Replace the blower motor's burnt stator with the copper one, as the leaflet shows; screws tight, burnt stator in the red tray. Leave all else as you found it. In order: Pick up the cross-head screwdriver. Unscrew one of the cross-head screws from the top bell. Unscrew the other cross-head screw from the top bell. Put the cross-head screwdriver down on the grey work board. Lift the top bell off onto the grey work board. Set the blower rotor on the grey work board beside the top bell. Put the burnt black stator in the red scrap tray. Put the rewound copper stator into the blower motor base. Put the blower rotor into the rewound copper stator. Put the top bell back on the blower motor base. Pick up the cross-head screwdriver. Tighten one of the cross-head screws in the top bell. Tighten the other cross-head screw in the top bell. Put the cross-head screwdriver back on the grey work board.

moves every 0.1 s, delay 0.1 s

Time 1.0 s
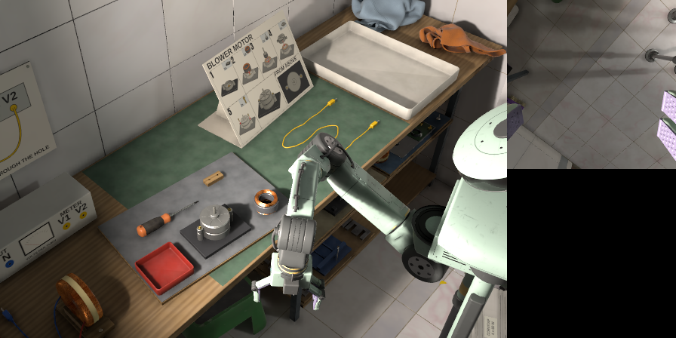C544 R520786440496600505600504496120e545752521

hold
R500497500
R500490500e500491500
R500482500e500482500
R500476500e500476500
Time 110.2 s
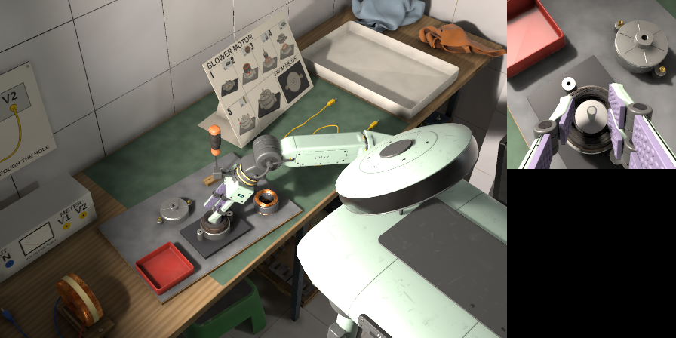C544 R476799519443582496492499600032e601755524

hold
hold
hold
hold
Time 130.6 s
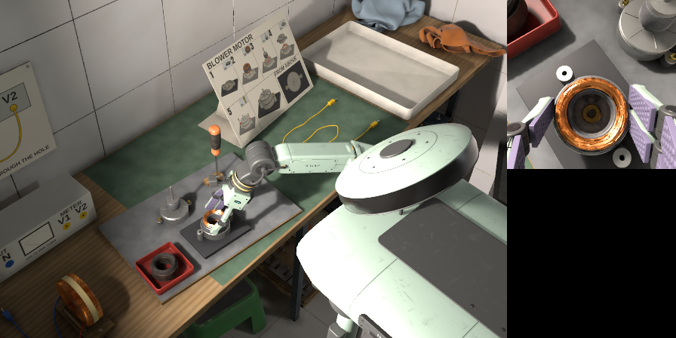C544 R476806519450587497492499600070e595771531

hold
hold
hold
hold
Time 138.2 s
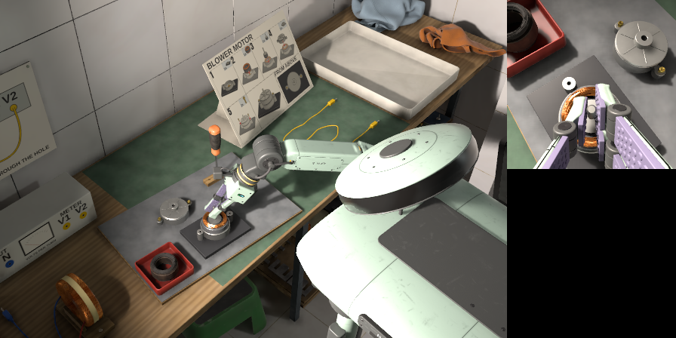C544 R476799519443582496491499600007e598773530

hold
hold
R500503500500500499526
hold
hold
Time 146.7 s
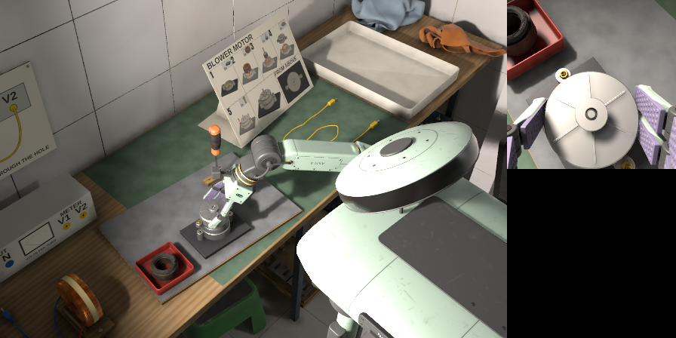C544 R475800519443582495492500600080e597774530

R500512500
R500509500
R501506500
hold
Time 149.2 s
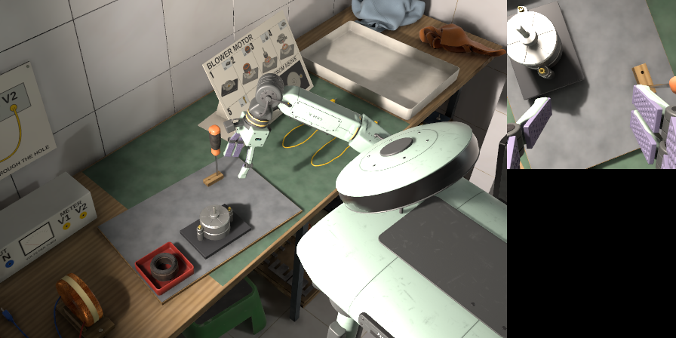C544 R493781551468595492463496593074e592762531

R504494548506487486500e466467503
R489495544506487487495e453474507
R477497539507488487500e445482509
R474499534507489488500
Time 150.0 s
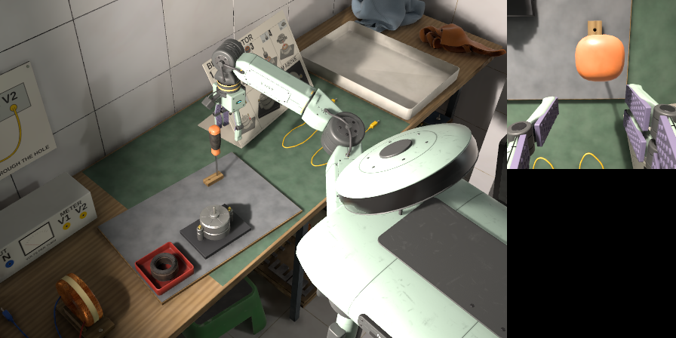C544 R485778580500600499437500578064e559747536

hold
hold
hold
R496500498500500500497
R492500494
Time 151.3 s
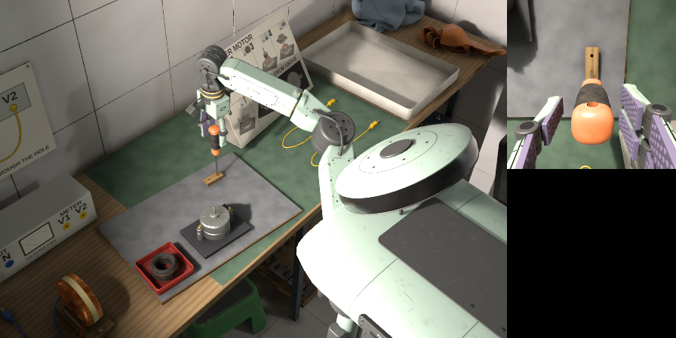C544 R475778572500600500436500577055e552746536

hold
R500500500500500500460
R500500500500500500460
R500500500500500500460
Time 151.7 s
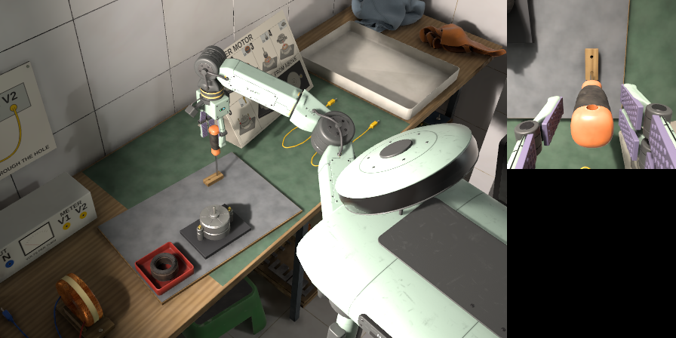C544 R475778572500600500436500577054e552746536

R500500500500500500460
R500500500500500500460
R500500500500500500464
hold
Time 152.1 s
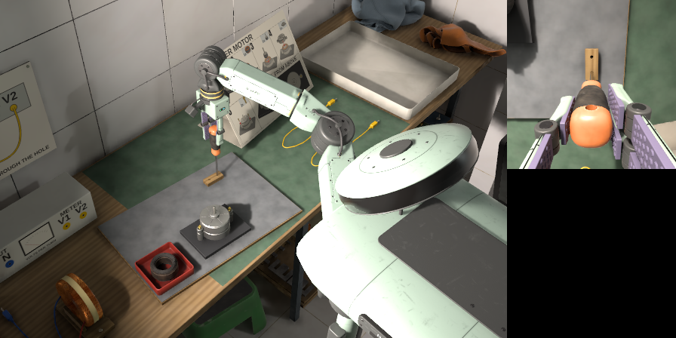C544 R475778572500600500436500577031e552746536

hold
hold
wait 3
R500496500
R500491500
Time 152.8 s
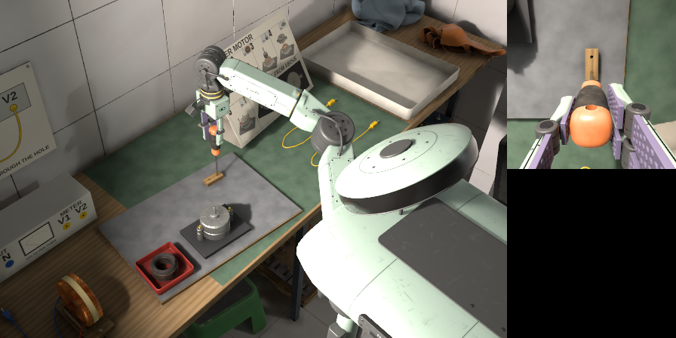C544 R475778572500600500436500577031e552746536

R501483500
R501478499501497500500
R501482495500482500500
R502486489500465500500
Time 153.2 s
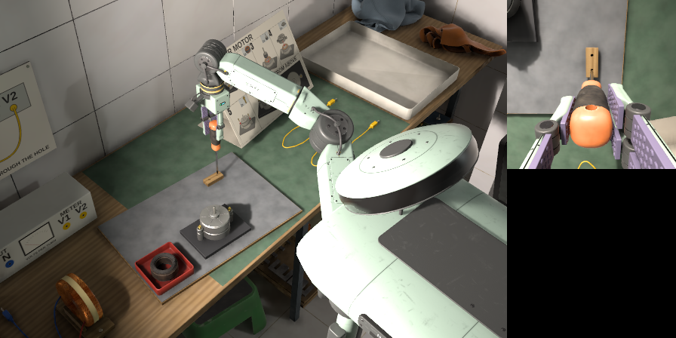C544 R475772572500600500435500576031e551743534

R505484480500456500500
R506481472500455500500
R507484466499455499500
R507490462499456499500
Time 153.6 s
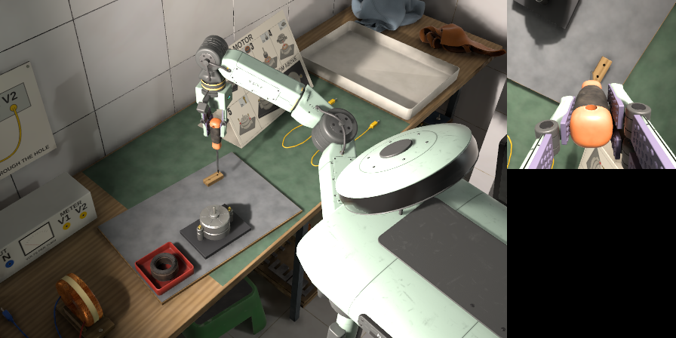C544 R477766564500600501404499529031e553742534

R506494461499456499500e512501500
R507494460499455500500e512498499
R507495459499455500500e512497498
R508496460499456499500e511498498
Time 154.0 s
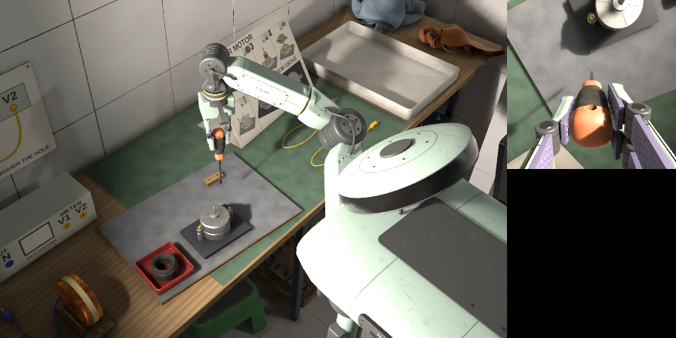C544 R479762548500600501406500465031e559742534

R510498460499455499500e510500499
R512500462499454499500e510503500
R511502471499456500500e509504500
R508503480499459500500e507503500
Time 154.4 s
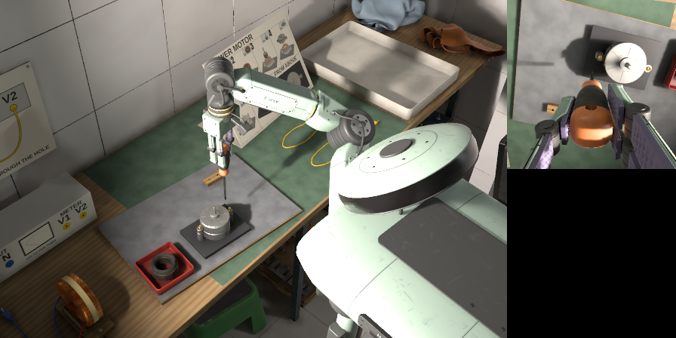C544 R483761532500600501446501416031e563742533

R504502490499474500500e504501500
R502501497499489499500
hold
R500500499
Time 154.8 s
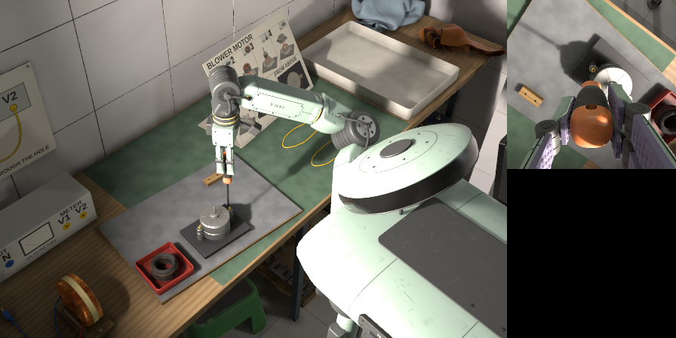C544 R486762527500600502483502401031e566742533

hold
hold
R502500497
R503499496
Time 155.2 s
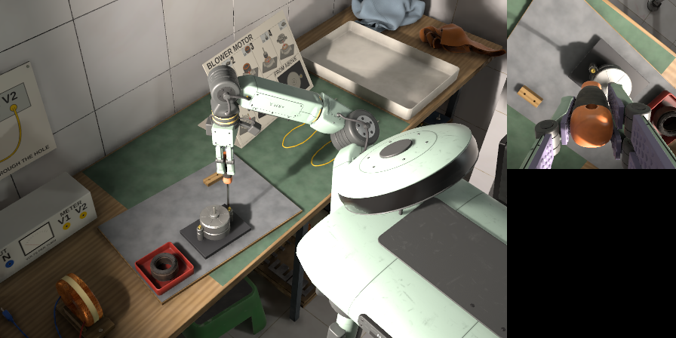C544 R486762527500600502484502401031e565742533

R503500496
R501502498
R500505500
R500507500500500500500
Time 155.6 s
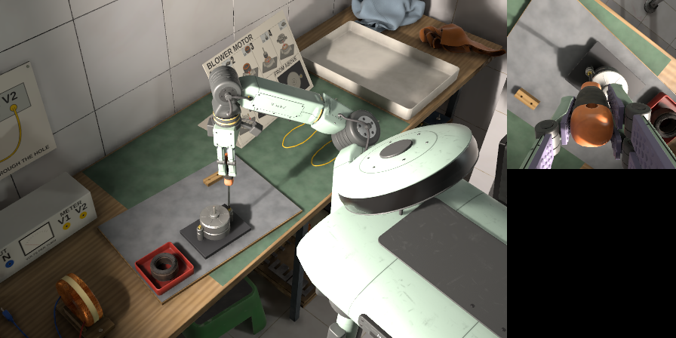C544 R487762526501600500484500401031e566742533

hold
R499507501
hold
hold
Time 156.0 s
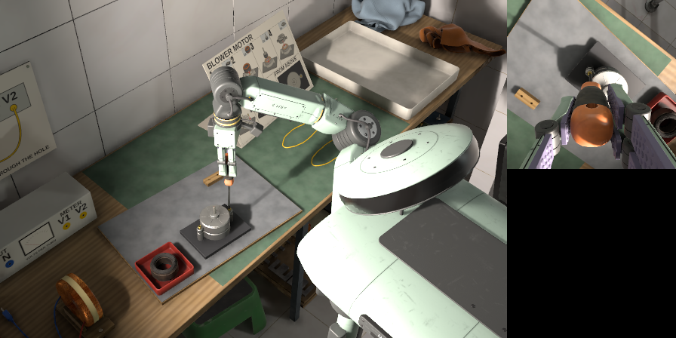C544 R487762525500600501484501401031e566743533

R499504501
R499501501
R499499501
R500499500
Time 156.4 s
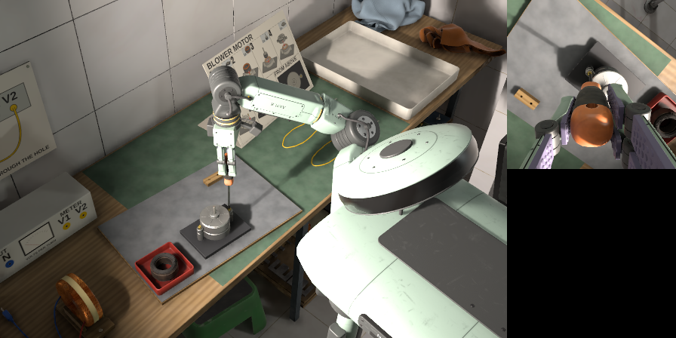C544 R487762526501600500484500401031e566742533

hold
R500499500
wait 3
R501500501
hold
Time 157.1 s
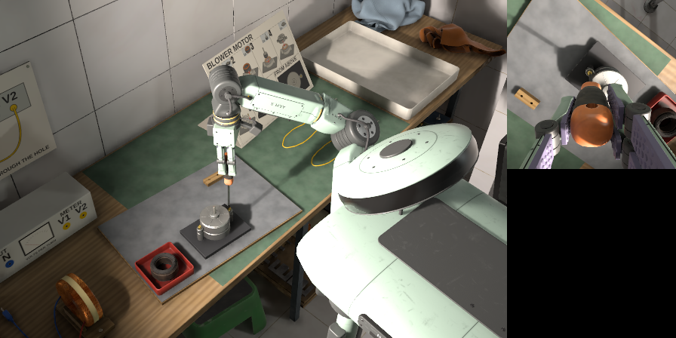C544 R487761526501600500484500401031e566742533

R501501501
R501502501
R500504500
R500506500
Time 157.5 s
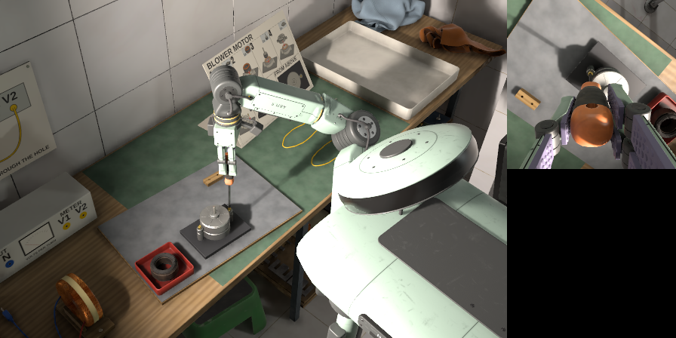C544 R487762526501600500484500401031e566743533

hold
hold
hold
R497504502498524498500e503489494
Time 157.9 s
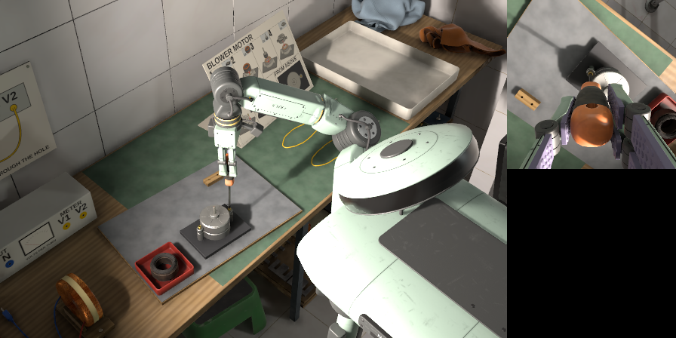C544 R487762526500600500484500401031e566743533

R495505504497548497500e505479489
R496505503497560498500e509475485
R499505501499561499500
R500505500500561500500e512487490
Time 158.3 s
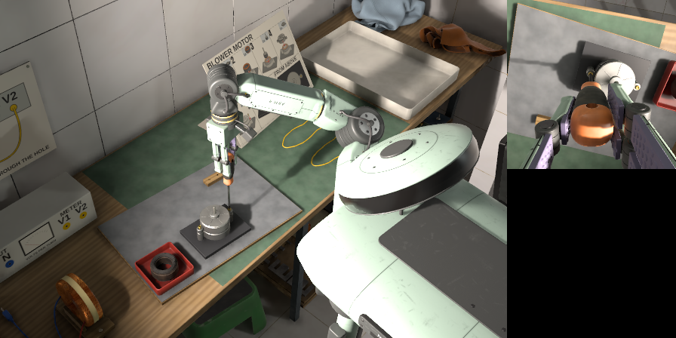C544 R486762527502600497435499424031e568736529

R500505500500561500500e508500499
R500505501500562500500e504507503
R500505501500561500500e506503500
R500505501500561500500e506501499
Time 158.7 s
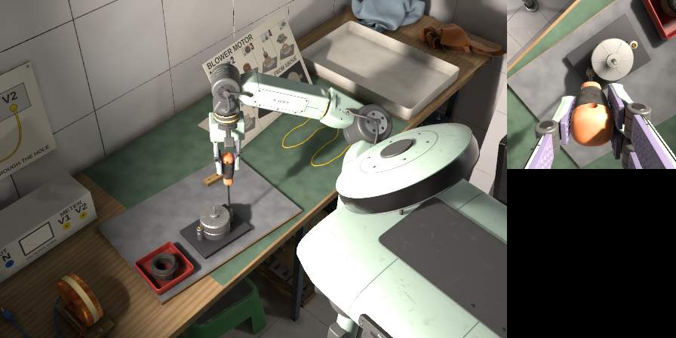C544 R486762527499600496400499501031e571733527

R500505500500561500500e505502500
R500505501500562500500e503505502
R500505501500562500500e502502501
R500505500500562500500e501501500
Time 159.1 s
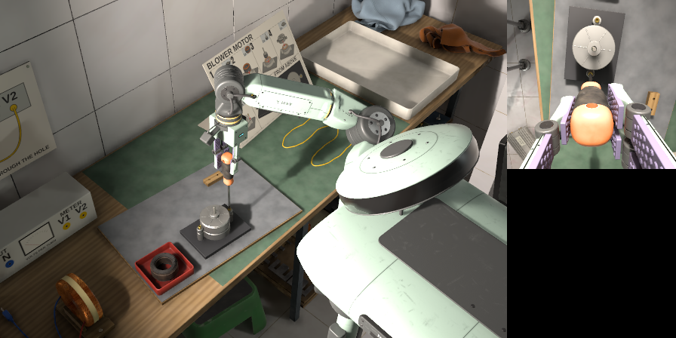C544 R486762527496600499436498576031e573733527

R500505500500561500500e501497498
R500505500500562499500e500498499
R499505501500563499500e497500501
R499505500500562499500e495503503
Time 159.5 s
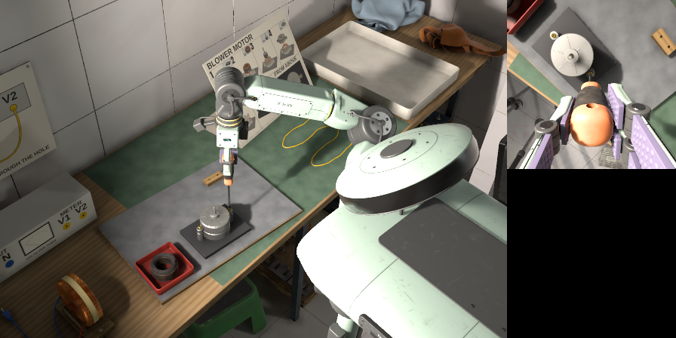C544 R486763527496600502517499598031e573732526

R499505501500562500500e496499500
R500505501500560500500e497498500
R500505501500562500500e496500501
R500505501500561500500e495501502
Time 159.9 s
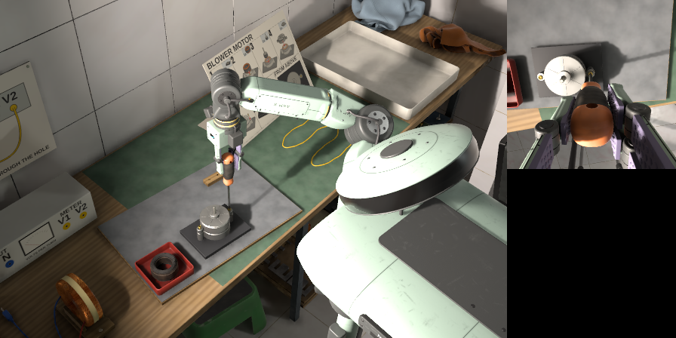C544 R486763527499600504587499549031e571732526

R499505501500561500500e496499500
R499505501500562500500e497497499
R499505501500562500500e497499500
R500505501500561500500e500494496
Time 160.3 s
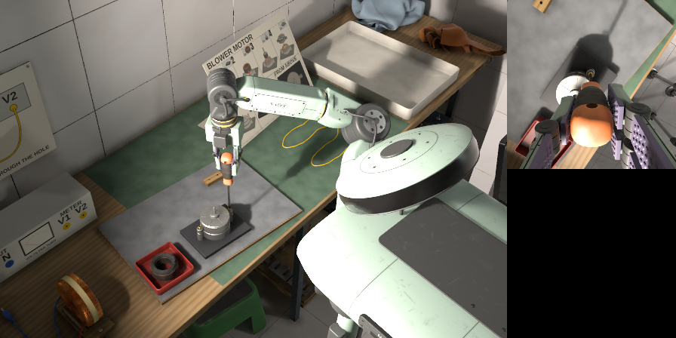C544 R486763527502600504594499465031e569731526

R500505501500557500500e503487490
R500505501500537500500
R500505500500515500500
hold
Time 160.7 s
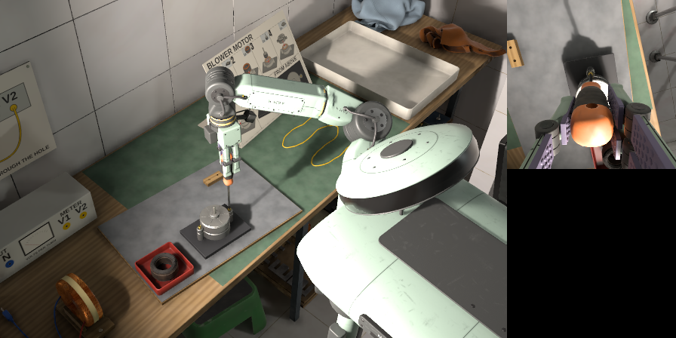C544 R486763527504600501546499411031e570727523

hold
R499501501
R499498501499496500500
R500497500500476500500e496513510
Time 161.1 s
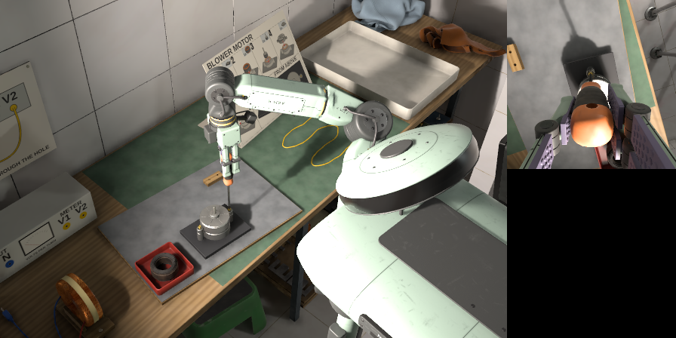C544 R486763527504600501544499410031e570726523

R500497499500454500500
R500499499500442500500
R500500500500440500500
R500501500500439500500e495519512
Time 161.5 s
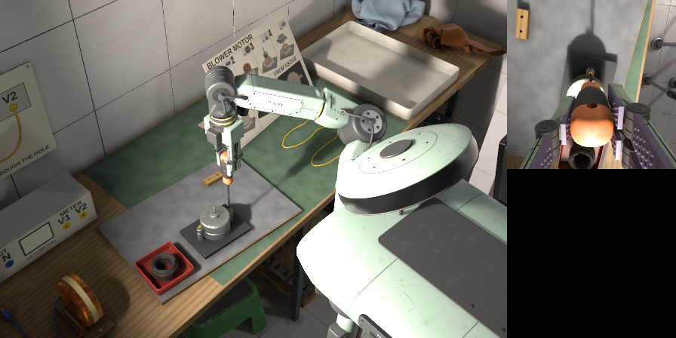C544 R485762527503600503584499445031e568734528

R500500500500440499500e499510506
R501500500500439499500e502506503
R501500500500441500500e505502500
R501500500500440500500e506502500
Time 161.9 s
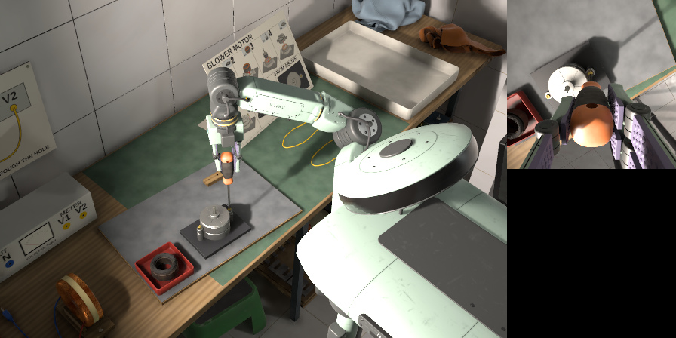C544 R486762527501600504596498529031e567739531

R500500500500439500500e505502500
R500500500500440500500e504502500
R500500500500440500500e504501500
R500500500500439500500e503503501
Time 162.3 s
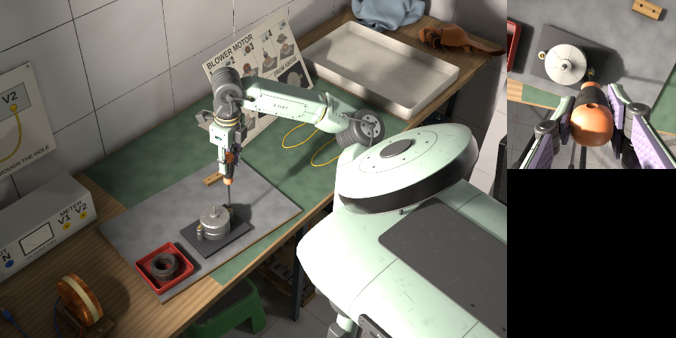C544 R486762527497600503540498592031e568740531

R500500500500440500500e500505502
R500500501500439500500e499503501
R500499501500439500500e500498499
R500499500500440500500e499497499
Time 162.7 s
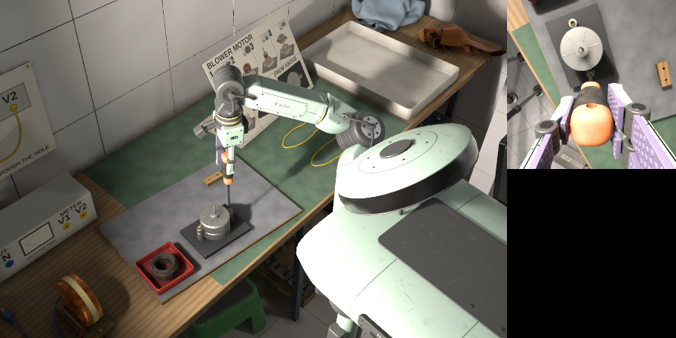C544 R486762527496600500454498589031e569742532

R500500500500440500500e498498500
R500501500500439500500e496500501
R500500500500440500500e496498500
R500499500500440500500e495498500
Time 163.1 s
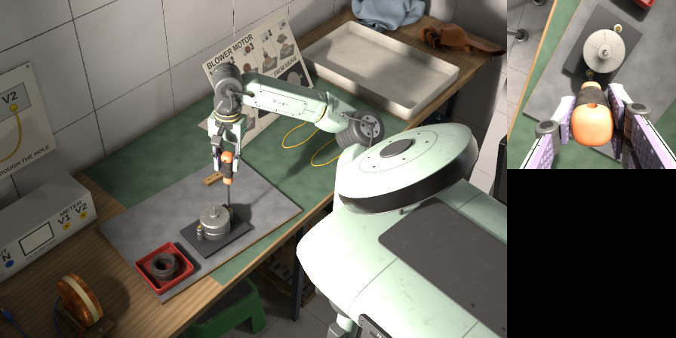C544 R486762527498600496403498522031e568741532

R500499500500444500500e494500501
R500500500500462500500
hold
hold
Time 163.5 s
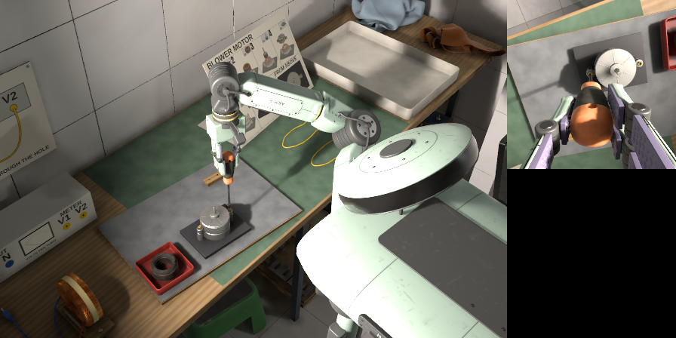C544 R486762527501600496413498451031e566741533

R500500500501500500500
hold
hold
R500502500
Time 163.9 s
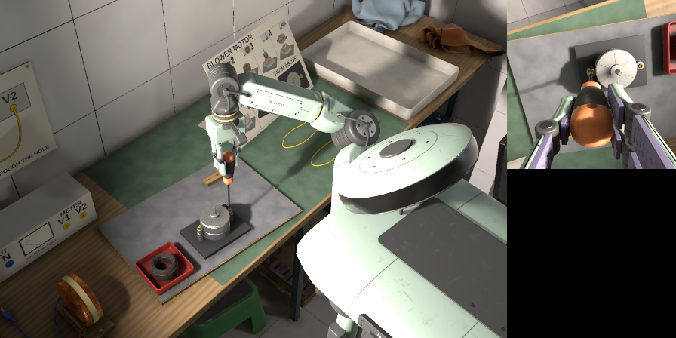C544 R486762527501600496414499449031e566742533

R500505499499504500500
R500504500500524500500e509490493
R500503500500546500500e515479486
R500503501500559500500
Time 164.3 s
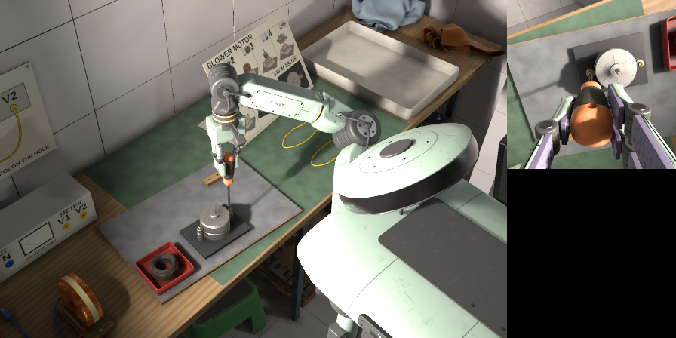C544 R486763527500600496408499460031e567740532

R500503500500562500500e513484488
R500503500500561500500e507496496
R500503500500561500500e505498498
R500503500500561500500e504499498
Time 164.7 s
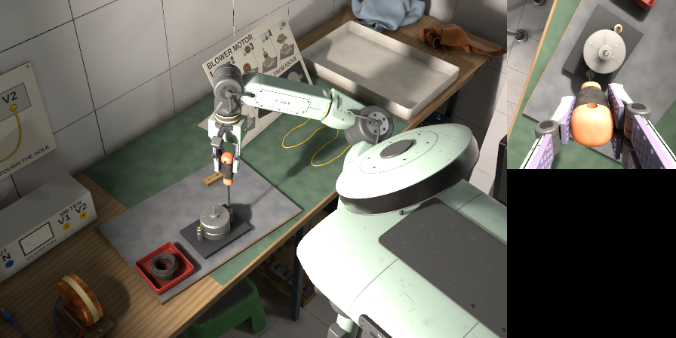C544 R486763527497600497410498543031e572733527

R500503500500562500500e503500499
R500503500500562500500e500502501
R500503500500562500500e499500501
R500503500500561499500e498500501
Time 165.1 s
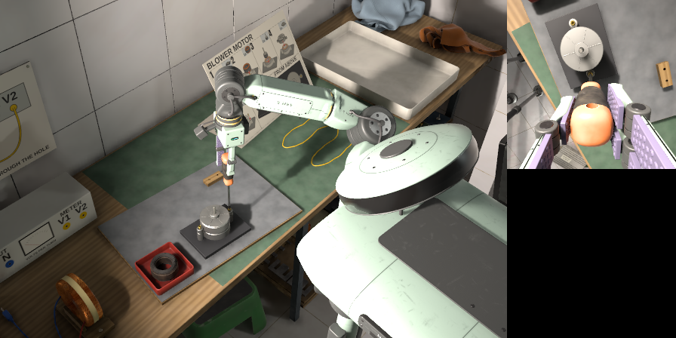C544 R486763527495600500475498597031e573733526

R499503500500561499500e498496498
R500503500500562499500e497497498
R500503500500562500500e495500501
R500503500500562500500e495499501
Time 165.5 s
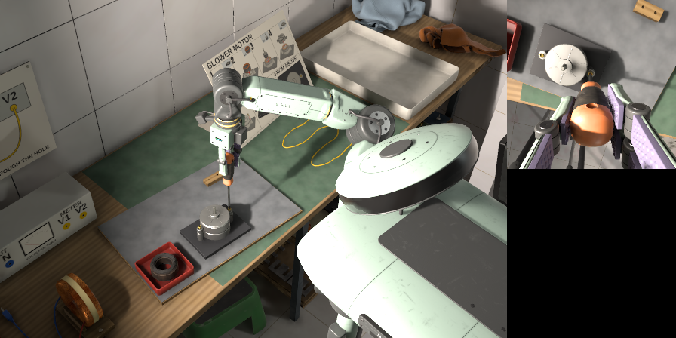C544 R486763527497600504557499582031e572732526

R499503501499562499500e494498501
R499503501499562500500e495498500
R500503500500561500500e495500501
R500503500500560500500e496500500
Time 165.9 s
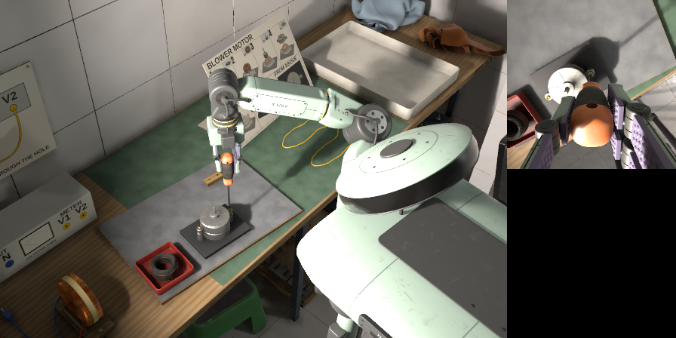C544 R486763527501600504600499507031e570731526

R500503501500560500500e497497499
R500503501500561500500e498499500
R500502501500557500500
R500500500500536500500e501492494
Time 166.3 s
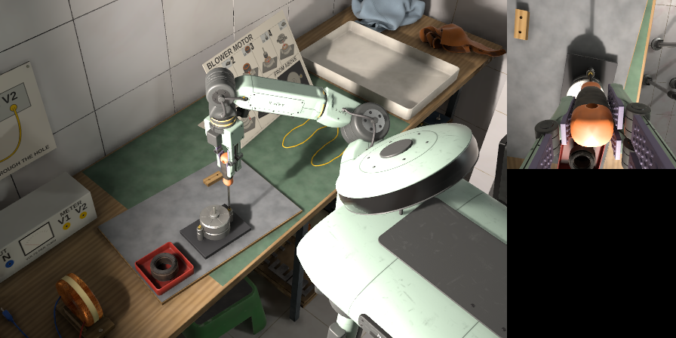C544 R486763527504600502570499428031e569730526

R500498500500512500500
R499497499500479500500
R499498500500454500500
R500500500500442500500e494521515
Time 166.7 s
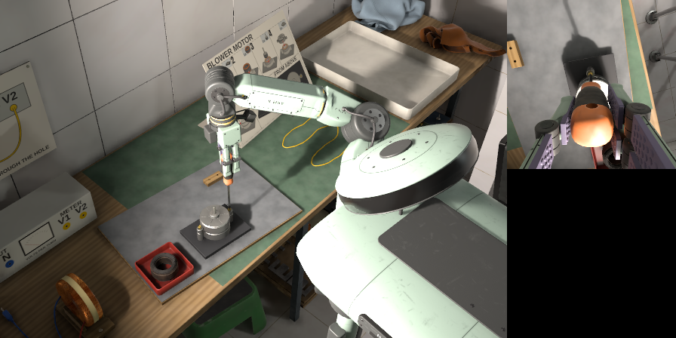C544 R485762527504600501555499416031e569730525

R500500500500439499500
R500499499500439499500e495517510
R500500499500440500500e499512506
R501500500500441500500e504504501
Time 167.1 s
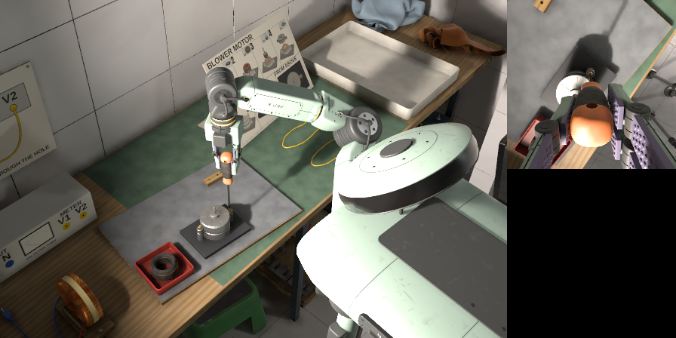C544 R485762527502600504599498487031e566738531

R501500500500440500500e506501500
R501500500500439500500e504504501
R500500500500440500500e504504501
R500500501500440500500e505500499
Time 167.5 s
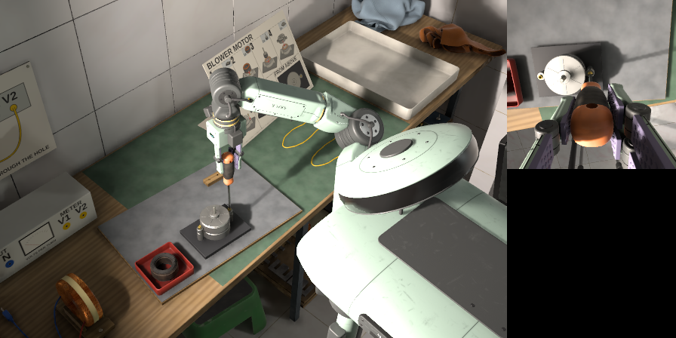C544 R486762526498600504574498567031e568740532

R500499500500440500500e504499499
R501500500500439500500e501504502
R501500500500440500500e500505502
R500500500500439500500e499502501
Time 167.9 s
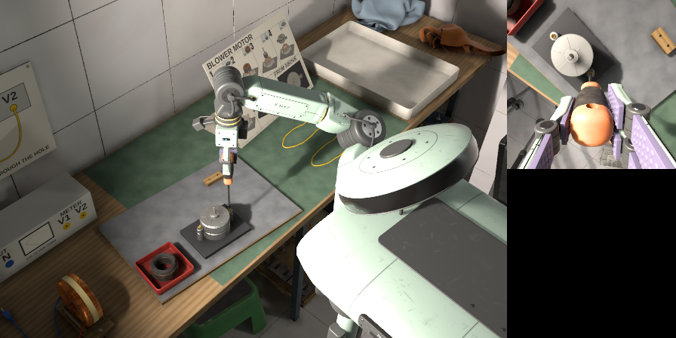C544 R486762527496600502497498600031e569741532

R500500500500438500500e500498499
R500500501500440500500e498499500
R500500501500439500500e497499500
R500500500500440500500e497497499
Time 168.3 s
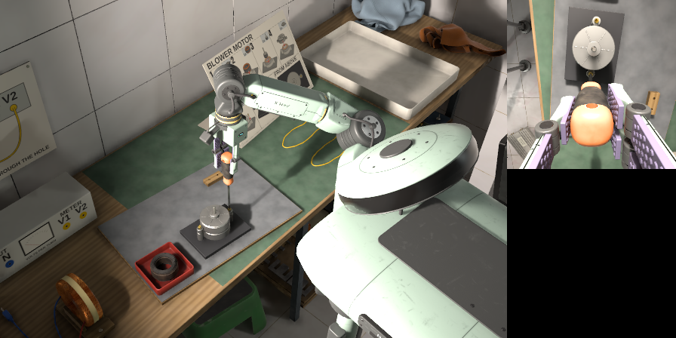C544 R486762527496600498421498562031e569741532

R500499500500439500500e496496499
R500499500500439500500e494500501
R499500500501444500500e495499500
R499500500501462500500e497498500
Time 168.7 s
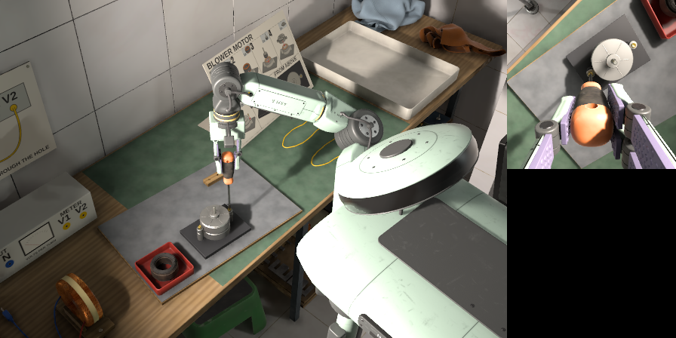C544 R486762527499600495402498480031e567741532

hold
hold
hold
R501503500499500500500
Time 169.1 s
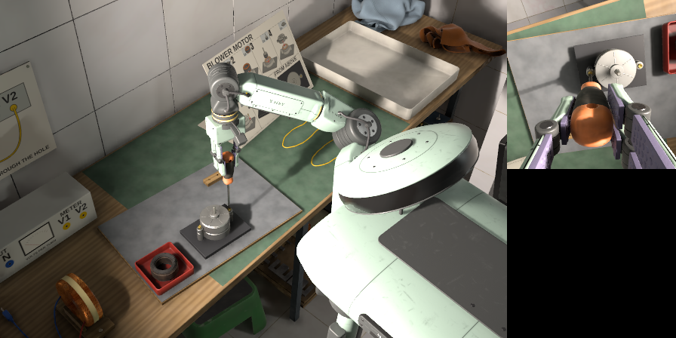C544 R486762527501600496414499449031e566740532

R501505500499504500500
R501504500500524500500
R500503500500546500500e514480486
R500503500500558500500
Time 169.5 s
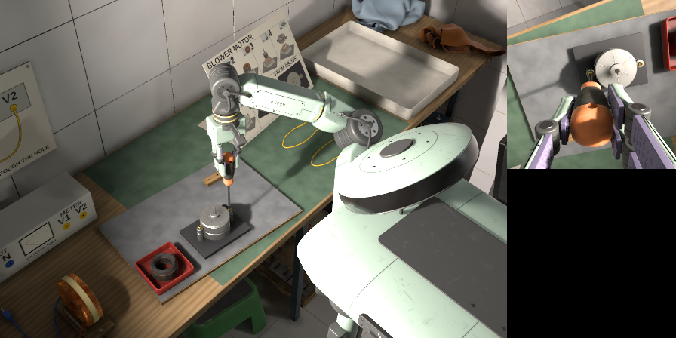C544 R486763527500600496408498461031e568740531

R500503500500561499500e511485488
R500503500500561499500e506496496
R500503501500562499500e503501500
R500503501500561500500e502502501
